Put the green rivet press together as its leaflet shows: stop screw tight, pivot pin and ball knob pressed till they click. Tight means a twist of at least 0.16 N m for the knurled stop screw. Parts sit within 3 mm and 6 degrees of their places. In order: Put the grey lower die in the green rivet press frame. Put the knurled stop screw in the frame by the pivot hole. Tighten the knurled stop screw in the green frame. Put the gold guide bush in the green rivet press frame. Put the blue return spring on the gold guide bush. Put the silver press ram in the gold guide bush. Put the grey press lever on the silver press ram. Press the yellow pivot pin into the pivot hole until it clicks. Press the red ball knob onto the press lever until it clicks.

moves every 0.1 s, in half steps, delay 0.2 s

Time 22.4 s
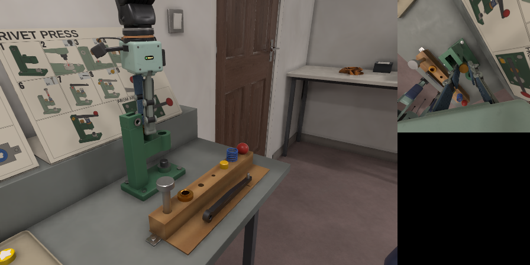C522 R466553390500600500449500586032e531457336

hold
hold
R500500500500452500500e506488511
R502500498500414498496
R503498496500438500500
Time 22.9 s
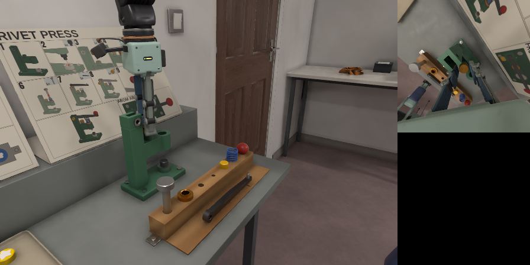C522 R466553390500600500446500584033e531456337

R505500493
R513500505
R519500516
R512500523500502498500
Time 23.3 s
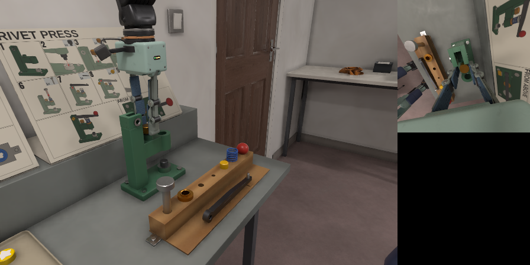C522 R467553390499600500419500559030e532454338

R495500515
R477500492
R471500470
R482500468
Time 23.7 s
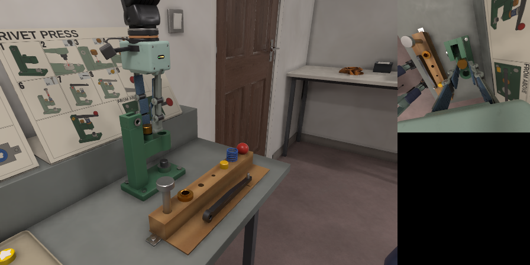C522 R468553393501600500419500559030e532456340

R503500482
R522500510
R531498530
R519498530
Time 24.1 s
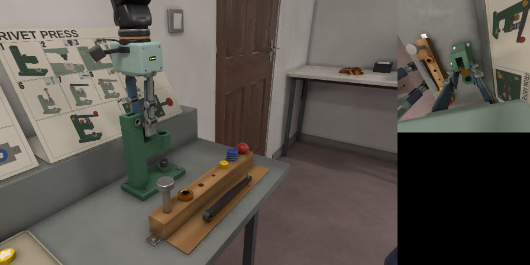C522 R465553388500600501419499559030e532455337

R497500516
R477500492
R471502470
R482500468
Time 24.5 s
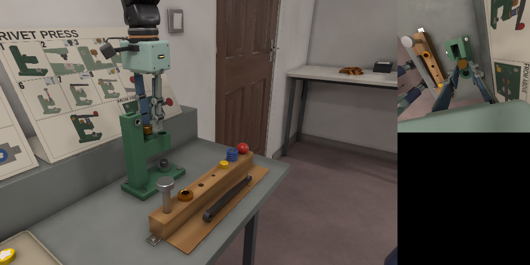C522 R468553393501600500419500559030e532456340

R503500482
R522500510e510480500
R531500530e509484516
R518500532e502498521
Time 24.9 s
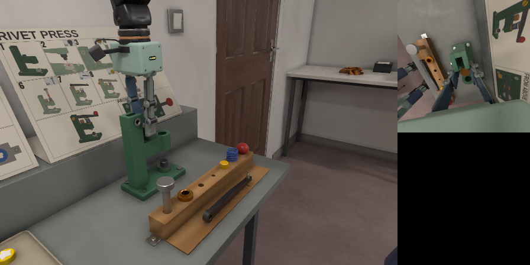C522 R465553388500600501419499559030e532455337

R497500516
R478500490
R470500468
R482500468
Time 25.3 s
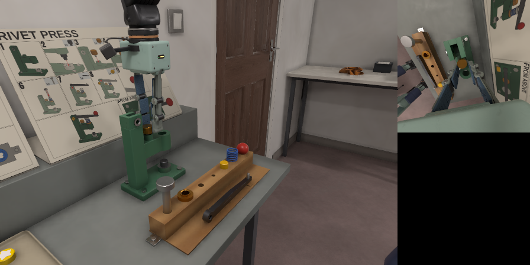C522 R468553393501600500420500559030e532456340

R503500482
R522500510
R529500528
R517500530
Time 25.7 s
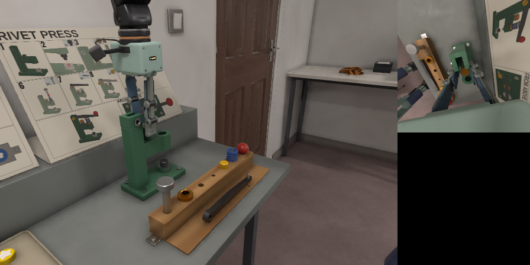C522 R466553388500600501419499559030e532454338

R497500516
R477500492
R471500470
R482500468
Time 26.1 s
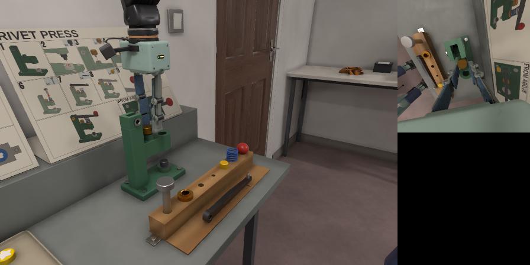C522 R468553393501600500420500559030e532456340

R503500482
R522498510
R531498530
R519500530
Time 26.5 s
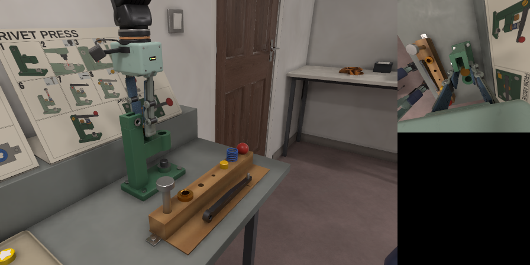C522 R465553388499600500419499559031e532455337

R497500516
R477500492
R471500472
R483500470
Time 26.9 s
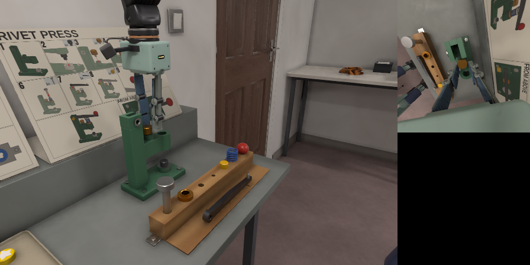C522 R467553393500600500420500559030e532456340

R503500482
R523500508
R529500530
R518500532
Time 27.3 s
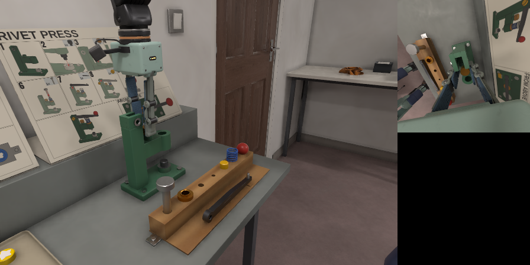C522 R465553388499600501419499559030e532455337

R499500518
R478500490
R471500470
R482500468
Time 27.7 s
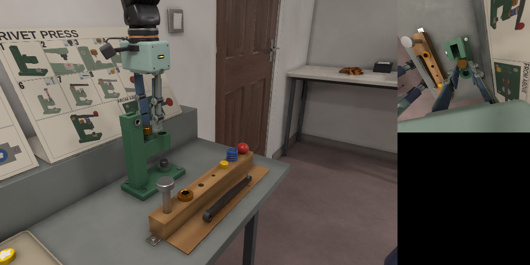C522 R468553393501600500420500559030e532456340

R503500482e509482487
R523500508
R531500530
R517500530
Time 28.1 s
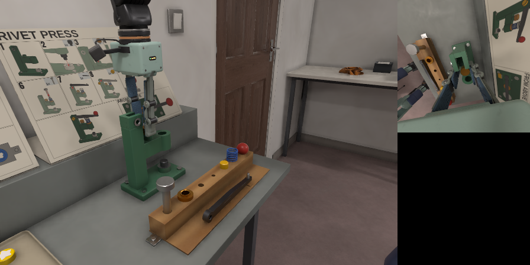C522 R465553388500600501419499559031e532454338

R497500516
R478500490
R471500470
R482500468
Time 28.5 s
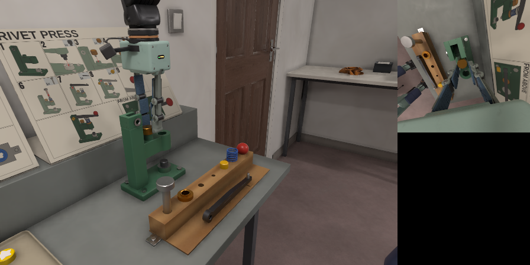C522 R468553393500600500420500559030e532456340

R502500480
R510500490
hold
hold
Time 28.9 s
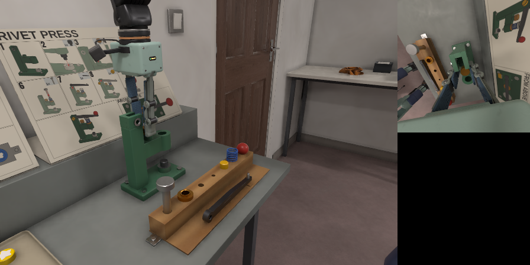C522 R465553388500600501420499559031e532455337

R520498514
R528498532
R518498532
R499498518
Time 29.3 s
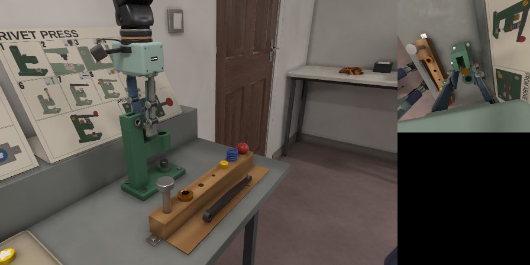C522 R467553390499600501419499559031e533454338

R477500492
R471502470
R482502468
R503502482
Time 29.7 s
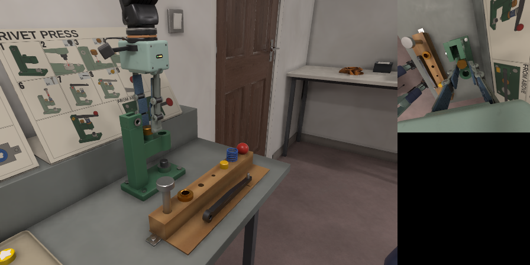C522 R466553391501600500420501559030e531457339

R524500511
R531498530
R519498530
R497498516
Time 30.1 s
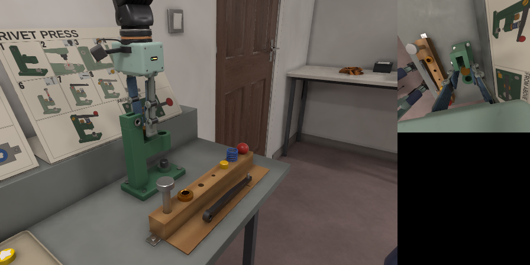C522 R467553390499600501419499559030e532454338

R477500492
R471502472
R482502468
R503500482
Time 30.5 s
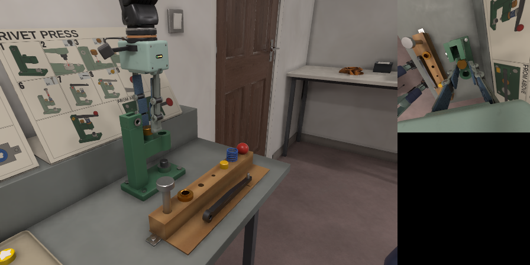C522 R466553391501600500420501559030e531457339

R522500510
R531500530e509484516
R518500532
R497500516
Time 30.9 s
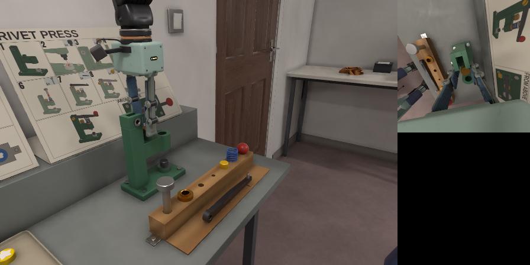C522 R467553390499600501419499559030e533454338

R478500490
R470500468
R480500466
R500500478
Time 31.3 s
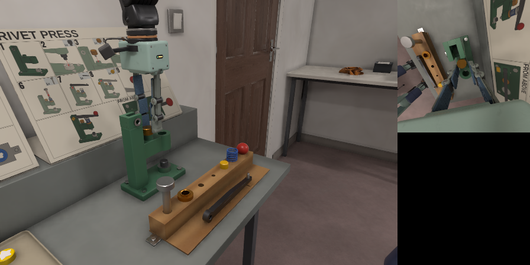C522 R467553392501600500420501559030e532456340

R523500508
R529500530
R518500532
R500500520
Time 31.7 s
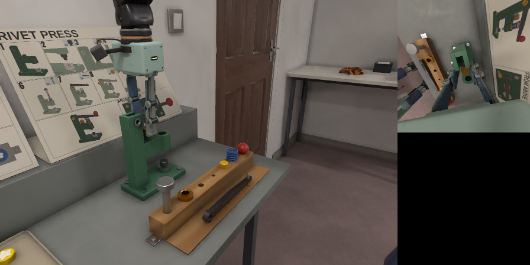C522 R467553390499600500419499559030e533454338

R485500501
R482502486500498500500
R485502483502484500500
R493500484502472502484
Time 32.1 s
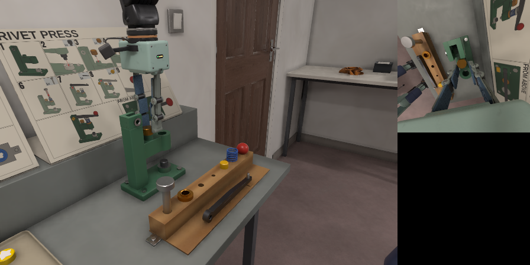C522 R467553393501600500419501559030e532456340

R500498492500480502500
hold
hold
hold
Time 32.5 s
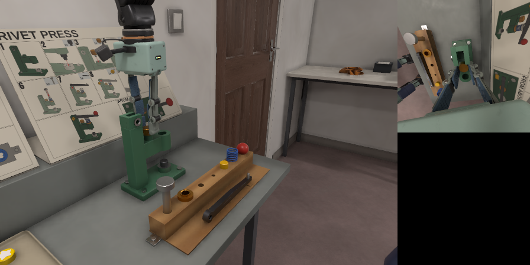C522 R466553390500600500412500548026e532455339

hold
R498498498500530500500
R498498498500560500500
R500500500500572500500
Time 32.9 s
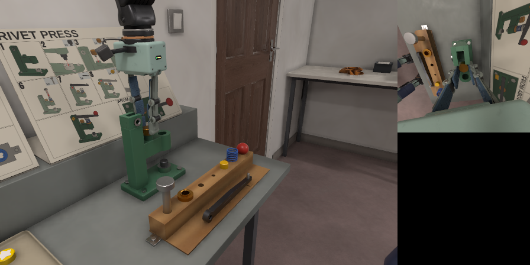C522 R466553390500600500417500556026e532456339

R502500500500570500500
R502500500500544500500
hold
hold
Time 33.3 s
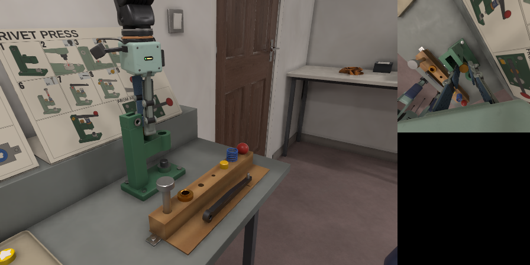C522 R466553390500600500449500586026e531458336

R502500500500502500511
hold
hold
hold
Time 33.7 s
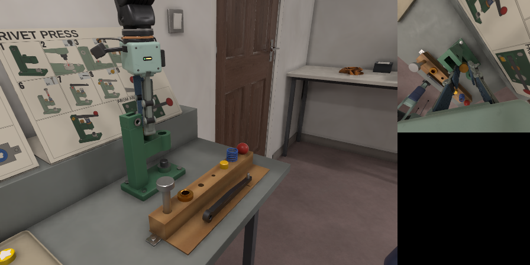C522 R466553390500600500450500587033e531458336

hold
hold
R500478500
R503460496e510476502
R510458490
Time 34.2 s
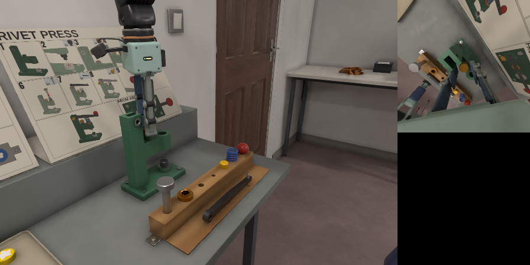C522 R466551390500600500450500587037e531457336

R522472480
R542486463
R557498448500498500507
R560512440500492498500
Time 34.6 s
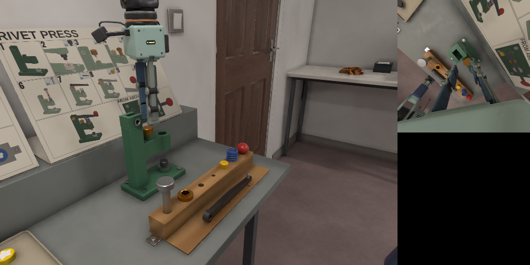C522 R472545386500600500450500587037e536448331

R556526440500484498500
R541540445500476498500
R530548451498470498500
R523554454498466498500
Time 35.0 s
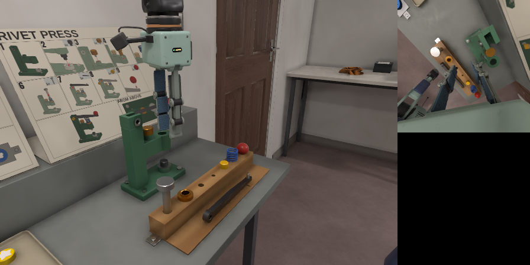C522 R484550373500600501441499580044e542441320

R523556455500466500500
R520558461500472500500
R514558472500480500500e490512500
R507556485500488500500e487516506
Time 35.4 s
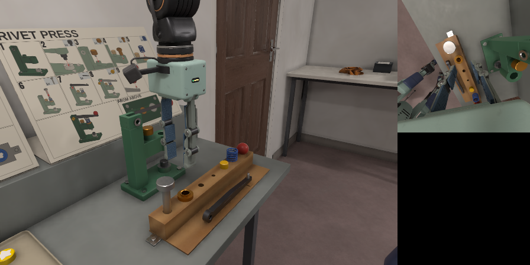C522 R488562363500600500423500564044e543441317

R503544493500494500500
R502522498
R500506500
hold
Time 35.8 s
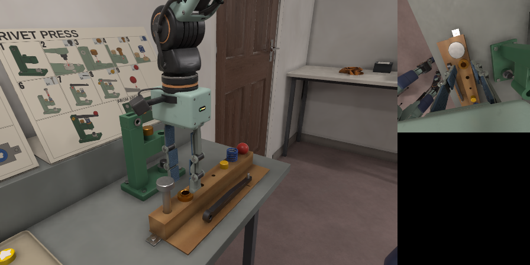C522 R490572361500600500419500559044e540444318

R500500500
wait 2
R500512500
R500526500500502500500
R500528500
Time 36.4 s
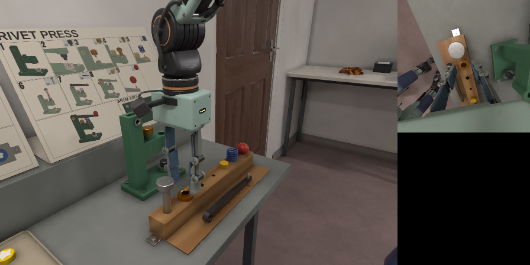C522 R490573361500600500419500559044e540445318

R500524500
R500512500
R500504500
hold
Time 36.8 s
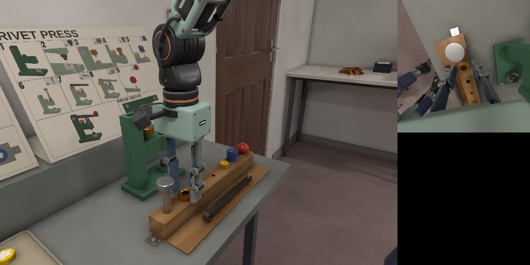C522 R490578361500600500420500559044e538448319

R500500500500500500478
hold
hold
hold
hold
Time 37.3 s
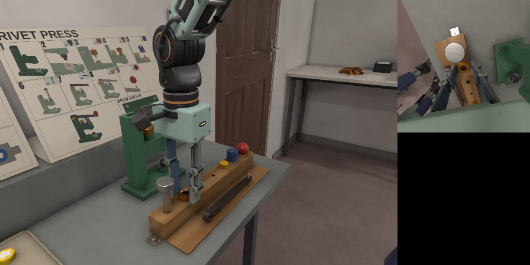C522 R490578361500600500420500559033e538448319

hold
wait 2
R500480500
R500456500
R500430500
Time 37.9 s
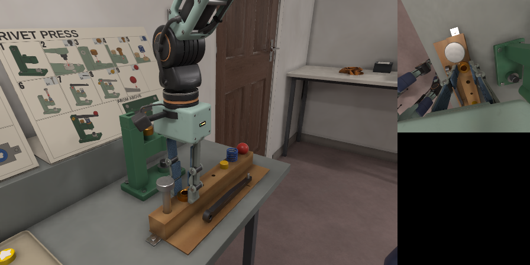C522 R490577361500600500420500559033e538447318

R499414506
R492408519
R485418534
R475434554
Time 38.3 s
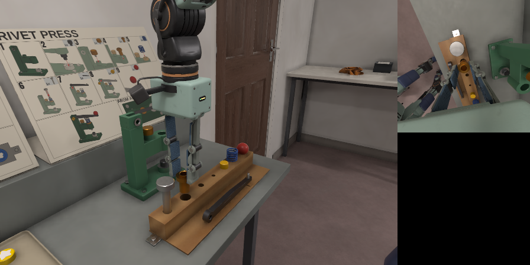C522 R489561362500600500420500559033e545438317

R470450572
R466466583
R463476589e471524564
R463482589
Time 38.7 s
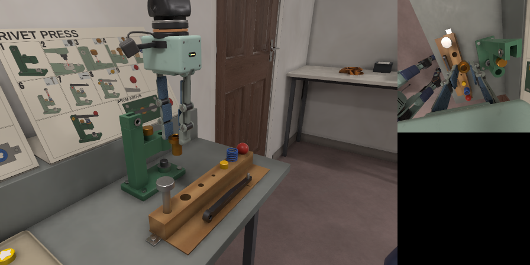C522 R484547375501600500420500560026e542439326

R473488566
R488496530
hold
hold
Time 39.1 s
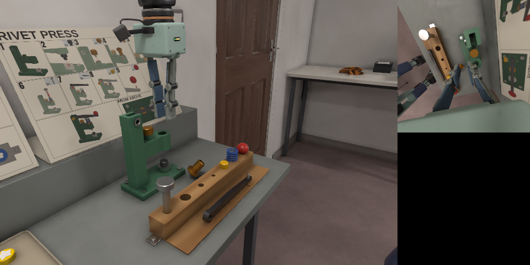C522 R477544391501600500420501560022e538445336

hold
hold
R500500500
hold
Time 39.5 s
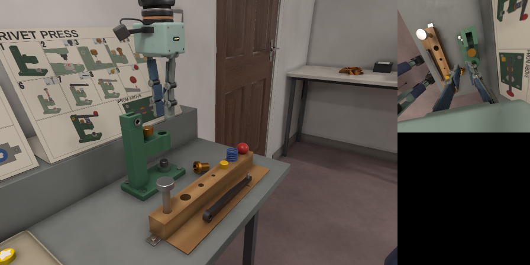C522 R477544391500600500420500559022e538444336

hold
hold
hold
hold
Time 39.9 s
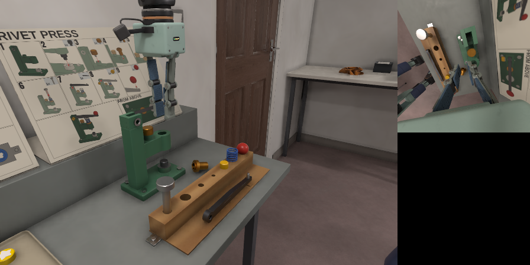C522 R477544391500600500420500559022e538444336

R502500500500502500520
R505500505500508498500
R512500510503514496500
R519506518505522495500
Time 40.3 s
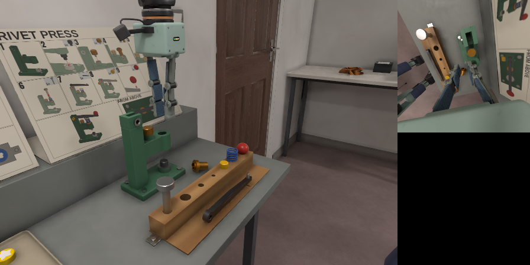C522 R477544391500600500421500561027e538444336

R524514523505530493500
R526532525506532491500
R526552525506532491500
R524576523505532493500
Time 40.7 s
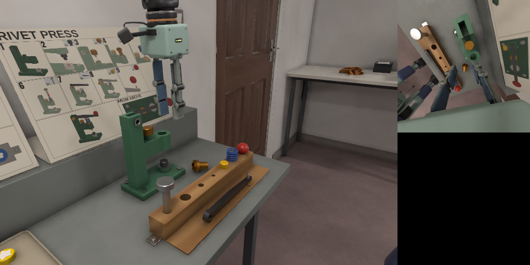C522 R482546395505600503433501574042e536448335

R524590523507528493500
R521594518505524495500
R517588516505520497500
R512570510502512498500
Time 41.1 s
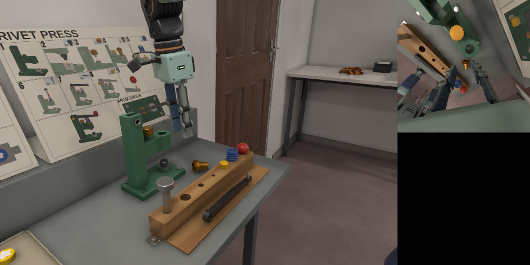C522 R487564400512599506452501588042e530460336

R507546503
R504522501502500500500
R502506500
hold
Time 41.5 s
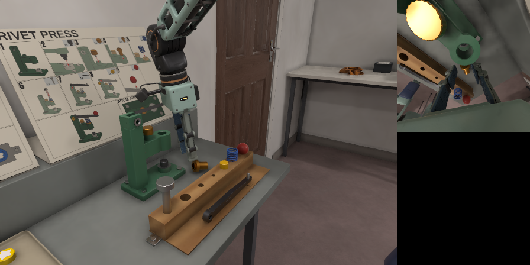C522 R489577402514599506459500591042e527466337

hold
R500500500
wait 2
R502514502
R502526502
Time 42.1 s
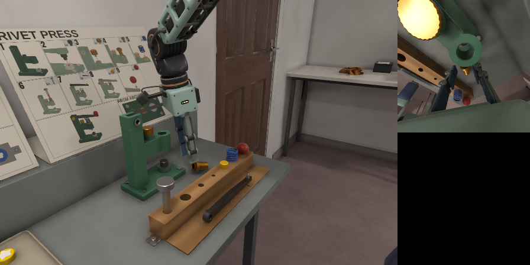C522 R489577402514599507459500591042e527466337

R502530502500502500500
R504526503e498508512
R504524501e498508510
R504520501
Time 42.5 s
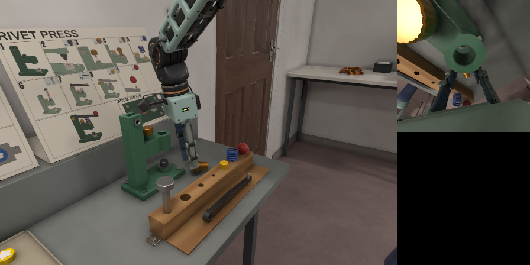C522 R490583403514599507459500591042e527469339

R502512500
hold
hold
R500500500500500500479
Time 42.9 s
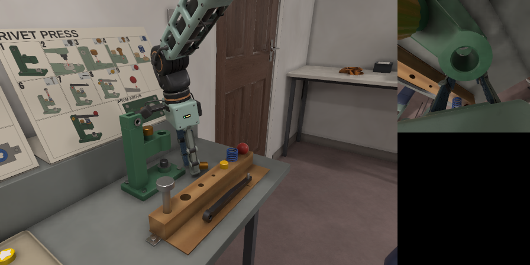C522 R491586403514599507459500591042e526471339

hold
hold
hold
hold
hold
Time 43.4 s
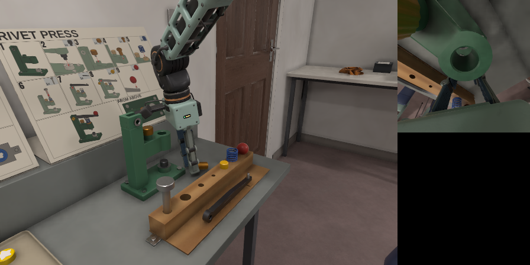C522 R490586403514599507459500591033e526471339

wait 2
R500478500
R500454500
R498438500497498506500
R496434499492498511500
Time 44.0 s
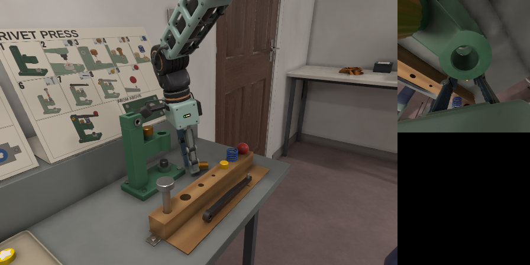C522 R490583403514599507459500591032e527468338

R492438500489496516500
R490444500485496524500
R488446500482496529500
R486442499480494531500
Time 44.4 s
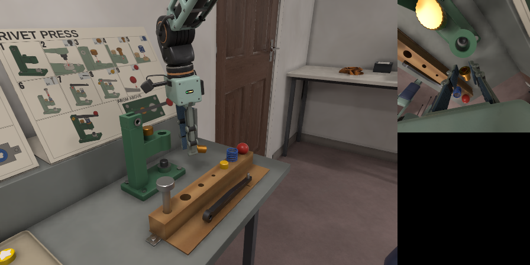C522 R489569403503600500457501590032e532455342

R486442499480494531500
R484442499480494531500
R486444499480494531500
R486448499481494533500
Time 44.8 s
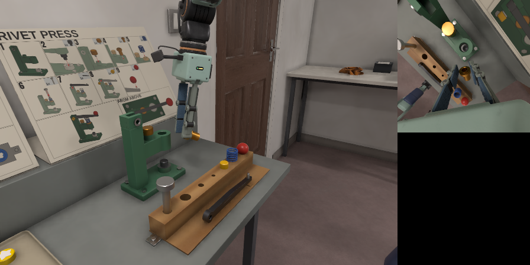C522 R486557403480597486453504588032e541442351

R488456500481494533500
R488466500480494531500
R486476499480494531500
R486486499480494531500
